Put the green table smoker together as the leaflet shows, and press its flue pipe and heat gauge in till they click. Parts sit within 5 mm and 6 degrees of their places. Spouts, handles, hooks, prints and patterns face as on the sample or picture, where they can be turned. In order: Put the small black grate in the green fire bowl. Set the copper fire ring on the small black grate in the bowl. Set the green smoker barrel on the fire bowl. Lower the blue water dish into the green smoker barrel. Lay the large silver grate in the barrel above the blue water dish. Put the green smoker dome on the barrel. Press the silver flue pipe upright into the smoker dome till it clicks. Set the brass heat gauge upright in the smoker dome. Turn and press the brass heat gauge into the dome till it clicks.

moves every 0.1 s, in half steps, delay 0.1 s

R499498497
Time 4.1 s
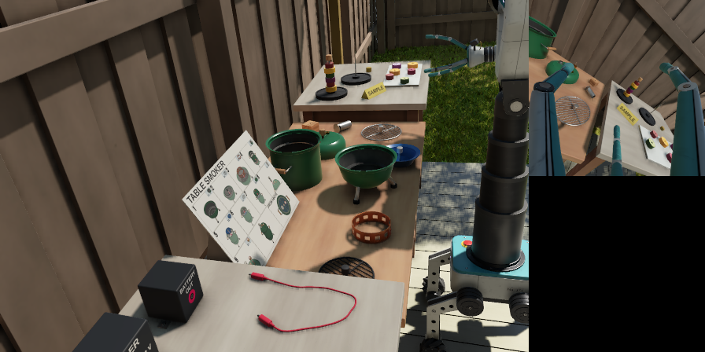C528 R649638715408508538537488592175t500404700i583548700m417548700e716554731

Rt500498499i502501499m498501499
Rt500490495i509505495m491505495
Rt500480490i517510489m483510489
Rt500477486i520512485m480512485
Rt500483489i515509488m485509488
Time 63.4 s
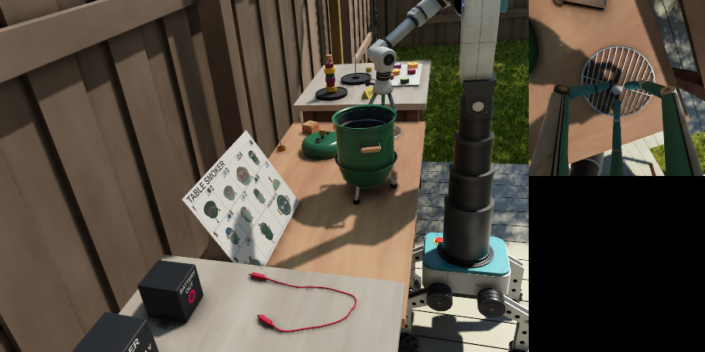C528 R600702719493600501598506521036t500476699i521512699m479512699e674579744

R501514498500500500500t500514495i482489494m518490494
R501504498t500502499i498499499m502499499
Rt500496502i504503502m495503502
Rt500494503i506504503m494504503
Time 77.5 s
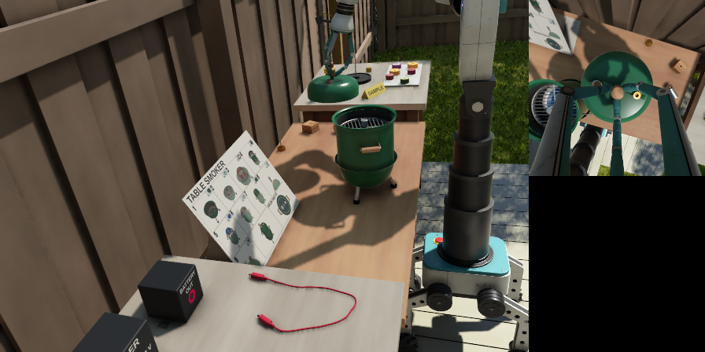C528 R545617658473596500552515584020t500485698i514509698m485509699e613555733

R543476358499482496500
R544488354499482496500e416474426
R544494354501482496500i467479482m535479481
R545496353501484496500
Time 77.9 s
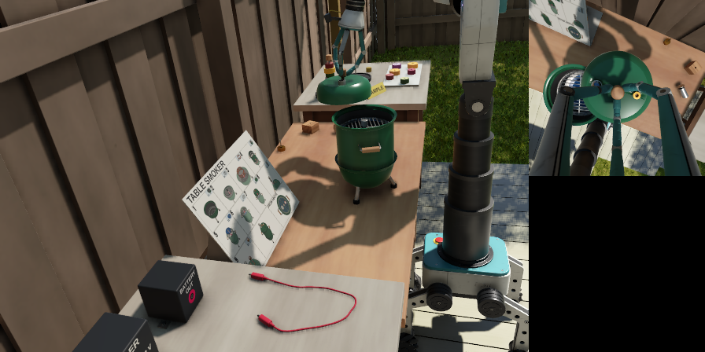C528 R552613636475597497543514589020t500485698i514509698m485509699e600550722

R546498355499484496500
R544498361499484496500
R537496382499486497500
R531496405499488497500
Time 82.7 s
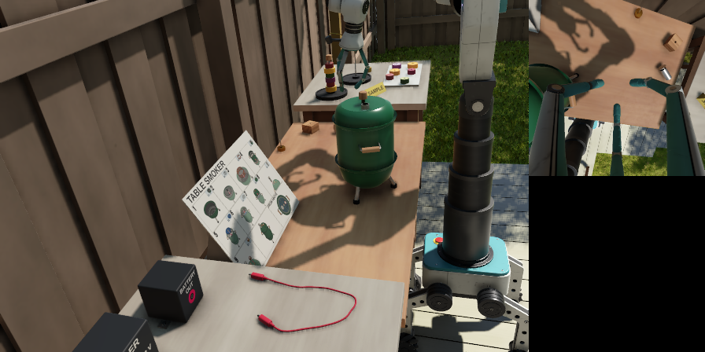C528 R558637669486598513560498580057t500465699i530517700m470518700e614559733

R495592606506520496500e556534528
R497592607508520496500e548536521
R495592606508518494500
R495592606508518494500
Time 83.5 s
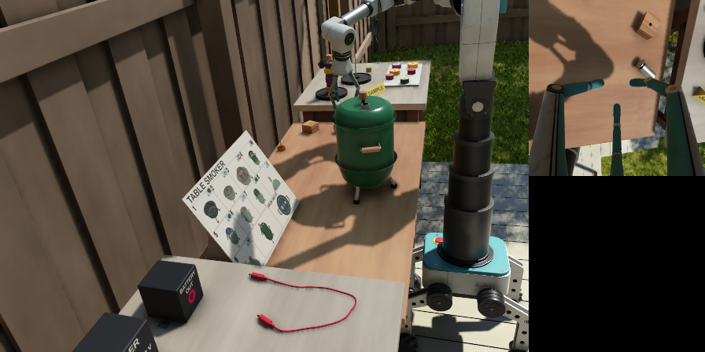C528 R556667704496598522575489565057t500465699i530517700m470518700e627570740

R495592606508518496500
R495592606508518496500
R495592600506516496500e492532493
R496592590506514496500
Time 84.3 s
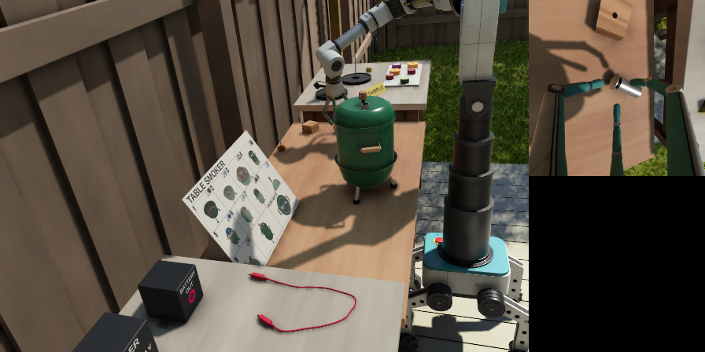C528 R555694732505596527584482551057t500465699i530517700m470518700e626581738

hold
hold
hold
hold
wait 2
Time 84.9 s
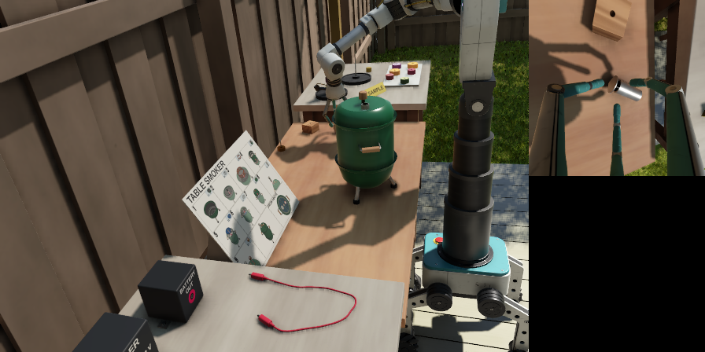C528 R555698734504596527584482551057t500465699i530517700m470518700e626582738

hold
R501496498
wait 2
R503514503500502500500
R504534508
R505548510
R504550512499502502500
R504534508
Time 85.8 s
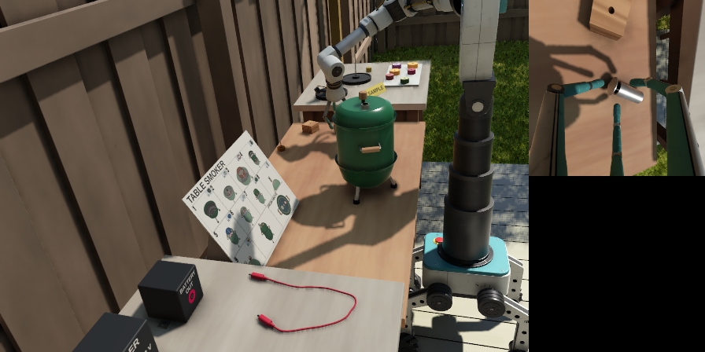C528 R555702735505596527584482550057t500465699i530517700m470518700e625585737

hold
R503504499500500500500
hold
R501498498
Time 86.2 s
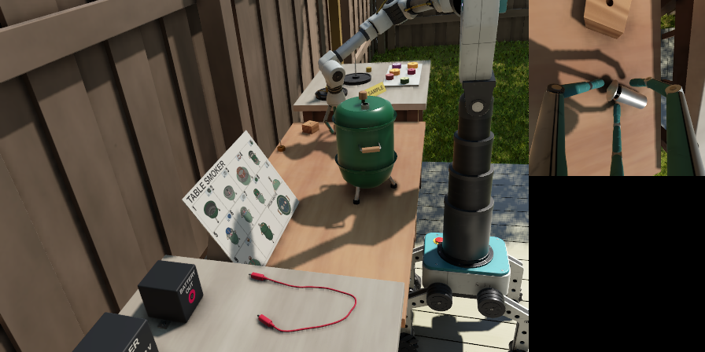C528 R556706737504596527585483550057t500465699i530517700m470518700e625587736

hold
Rt500502500i497499500m503498500
Rt500508500i493496500m507496500
Rt500507500i495497500m505497500
Rt500508498i490494497m510494497
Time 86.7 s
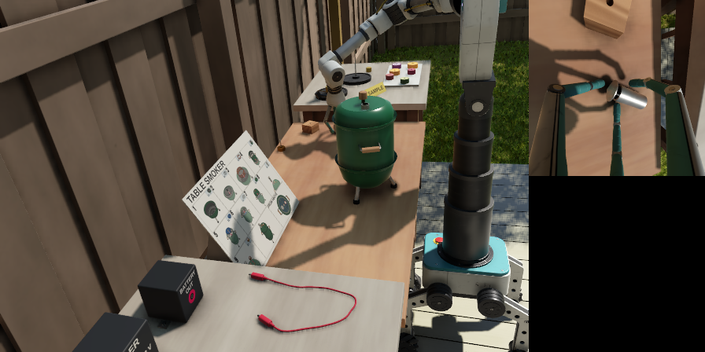C528 R556707737504596527585482550050t500469699i527516700m473516700e625587736

Rt500501500i498499500m502499500
Rt500503501i497498501m503498501
Rt500505499i492496498m508495498
Rt500518495i477487492m523487492
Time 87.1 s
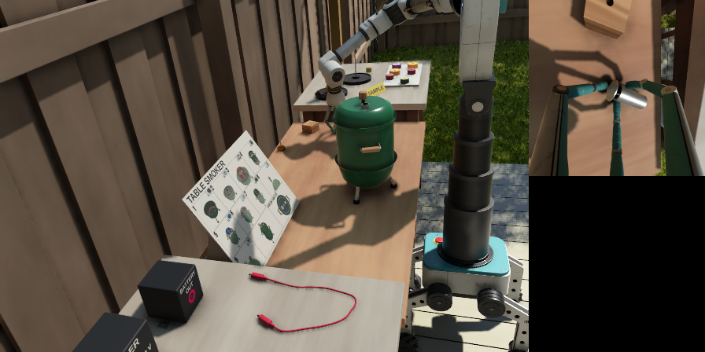C528 R556707737504596527585482550038t500474699i522513699m478513699e625587736

R501494498t500520493i474485489m526485489
R501472496t500516495i477487491m523488491
R503444492499498502500t500513496i480489493m520490493
R503416480495496502500t500511497i481490493
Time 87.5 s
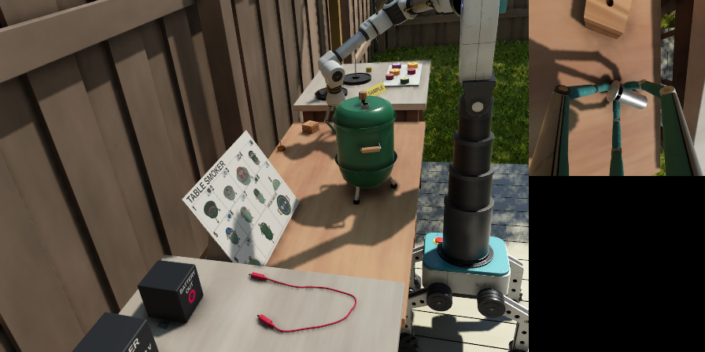C528 R556706737504596527585482550031t500479698i520511698m480511699e625587736

R504400463488494504500m519491493
R507392439480488508500m520490493
R507390420475484510500
R509392408472482514500t500511497m519491493e560460523
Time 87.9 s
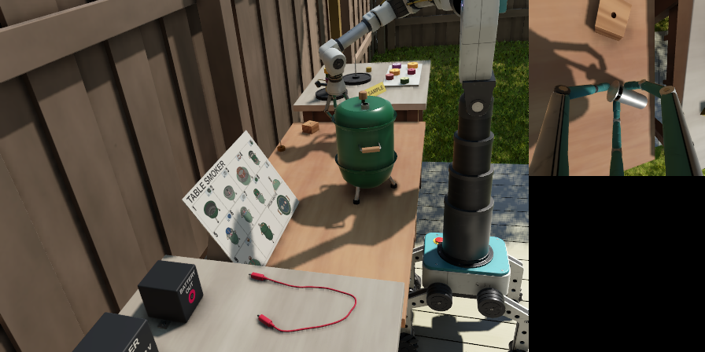C528 R556692732501598522584487553032t500478698i520511698m480511699e631580740

R509392401470482513500
R508394399468482514500i481491494m519491494
R508396397466480513500
R508396399466480513500t500510498
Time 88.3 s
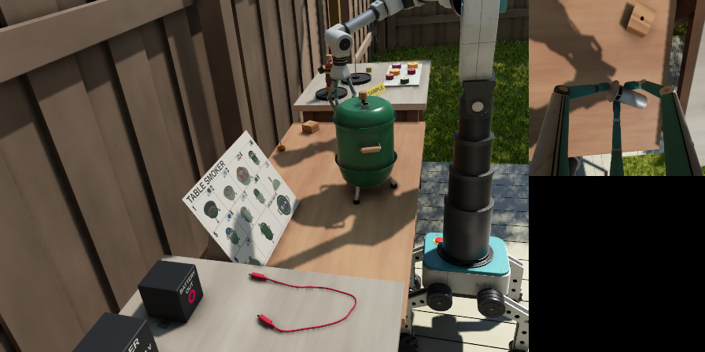C528 R556676716492599506578502562032t500478698i520511699m480511699e640574743

R508396399468480514500m519492494
R508396399468480514500
R508396397468480514500t500509497i483492494m518493494
R508398397468480514500t500508498i484492495m516493495
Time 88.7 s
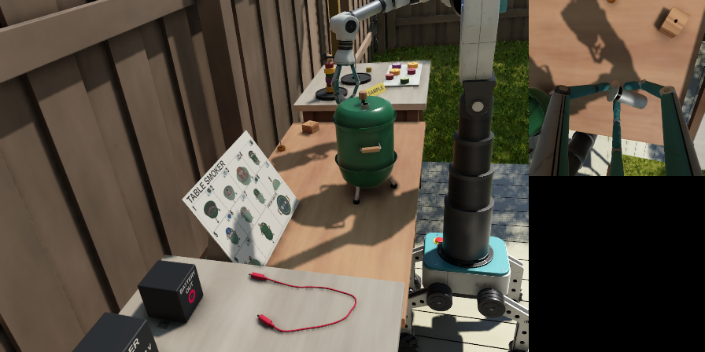C528 R557659699485598487570520568032t500478698i520511699m480511699e647571745

R508398399468480514500i485493495e525488502
R506398398466480513500i484492495e518488502
R506398398466480513500i484493495e515490501
R506400398466480513500e510494501
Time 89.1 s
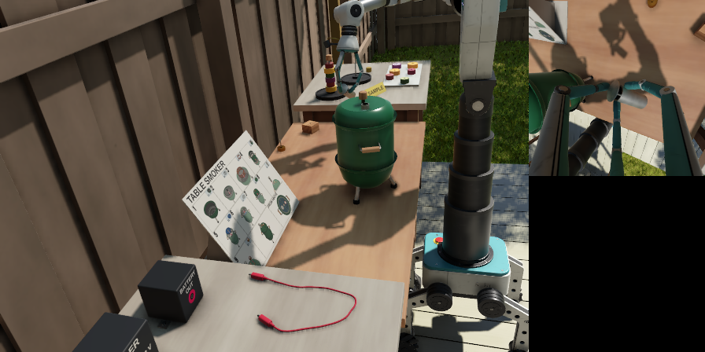C528 R558645684480594471561535571033t500478698i520511699m480511699e651569745

R506398398468480514500
R506400398468480514500
R506400396468480514500
R505404394468480514500
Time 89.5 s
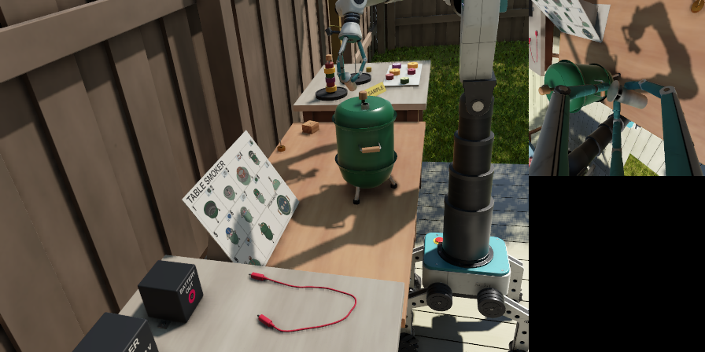C528 R558627665478584450549554569033t500478698i520511699m480511699e651568745

R506406392468480514500
R505412387466480513500
R505420383466480513500
R505430377465478515500t500507498m516494495e462518493
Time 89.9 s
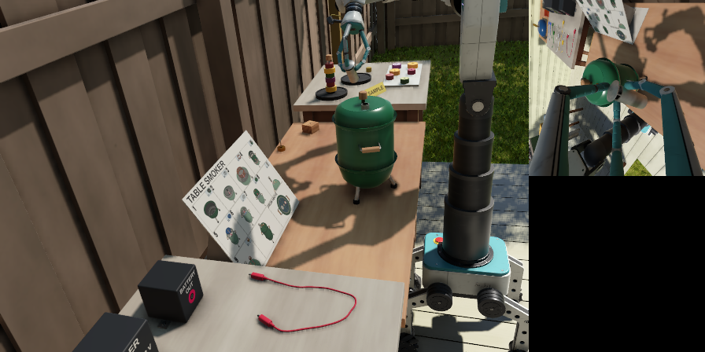C528 R559612647478572434537568563033t500478698i520511699m480511699e647569745

R505440370467480516500
R507450365467480516500
R506460362468480514500
R504472360466480513500
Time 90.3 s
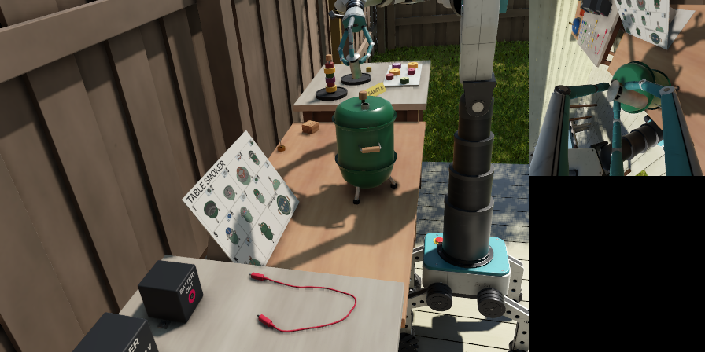C528 R559602629481559422526580554033t500478698i520511699m480512699e638572743

R505484358465480515500t500508498i483493495m517493495
R504510366465480515500
R505536383465480515500
R504556417468482514500e480618455
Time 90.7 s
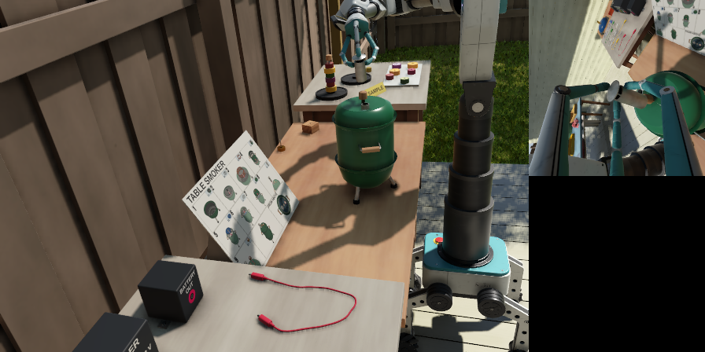C528 R560597607486543411514590541033t500478698i520512699m480512699e625582737

R503562448475486512500e504606463
R502546475483492507500
hold
R502510494t500507498i483494495m516494495
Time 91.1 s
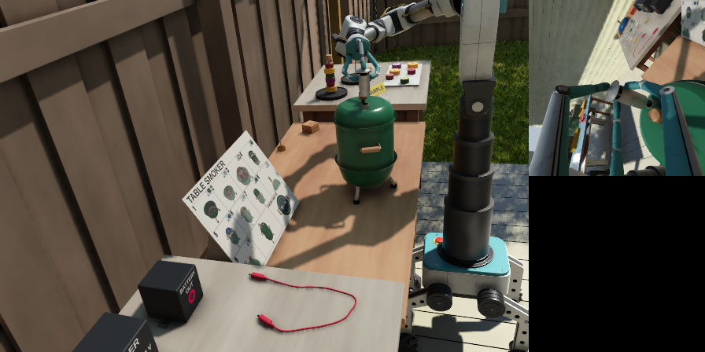C528 R561605593494526404503597525033t500478698i520512699m480512699e622599731

hold
hold
hold
Rm518494494
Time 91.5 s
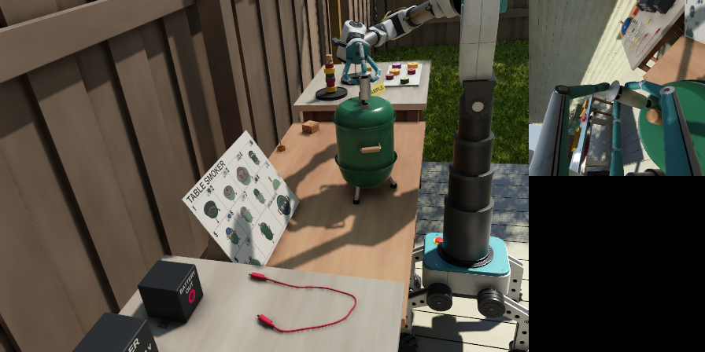C528 R561606593494524403503597524033t500478698i520512699m480512699e622601730

hold
Ri482493494
R501500496
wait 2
R499508496506500502500
R498516493511500504500
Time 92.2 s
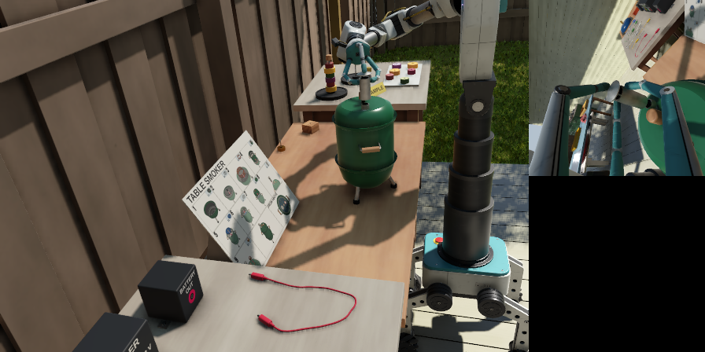C528 R561606593494524403503597524033t500478698i520512699m480512699e622601730

R498522493
R500524494
R501526496504500499500
R503526497
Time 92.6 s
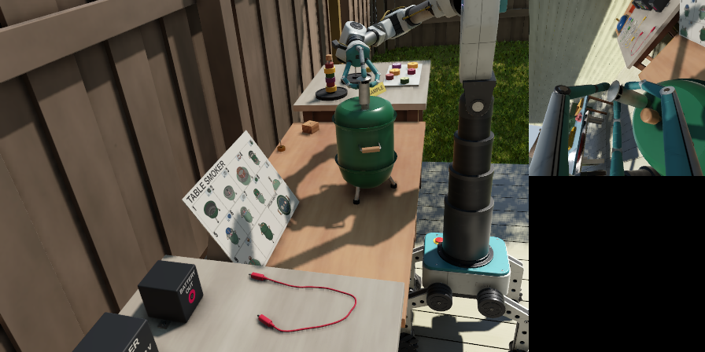C528 R560610592493528404501596528033t500478698i520512699m480512699e621600730

R501526496
R501526496
R501524498
R501524498
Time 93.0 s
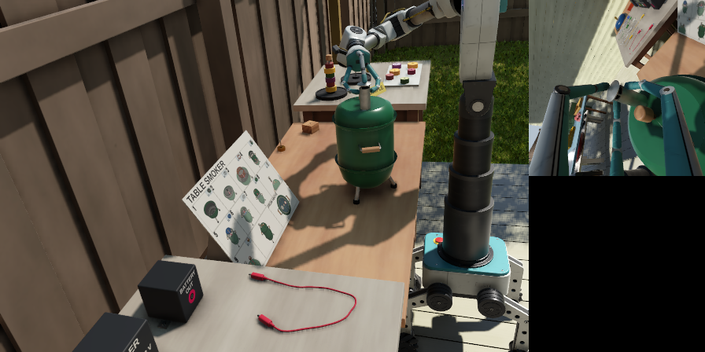C528 R561614592494529405502596529033t500477698i520511699m480511699e622601729

R501526498t500512497i479494493m521494493
R501530498t500518496i475493492m525494492
R501534498t500522494i472493491m527494491
R501538498t500526492i472490490m527490490
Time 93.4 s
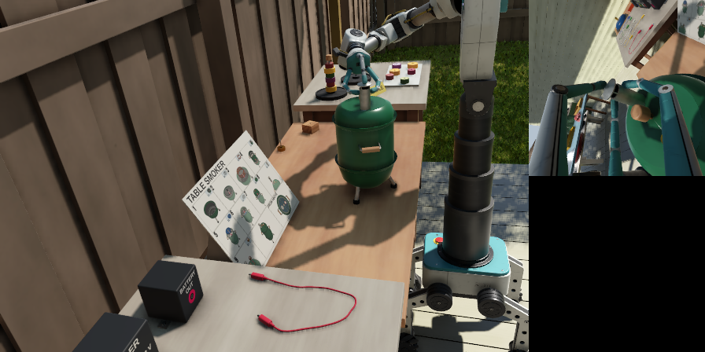C528 R561616592493528404501596528034t500471699i520505698m481505698e622603729

R500542500i473492490
R499544496i473493490
Rt500536489i468493487m532493487
R499536496t500539489i466493487m534494487
